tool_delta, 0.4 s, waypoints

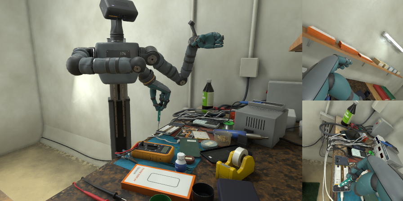R 34 220 845, 0 100 6, 87 -3 49, 2, tips 14 37 124, 25 55 126, 6 53 125, -10 42 58, -22 41 53. L 250 -69 923, -39 24 -89, -87 23 44, 96, tips 15 12 123, 21 -106 124, 4 -106 125, -13 -107 122, -28 -104 102. Camera 342, 0 22 98, 100 1 0

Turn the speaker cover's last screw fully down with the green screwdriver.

R500500494500500500498t500506498i498494498m500498499r499499500l501500500 L500500500500500500500
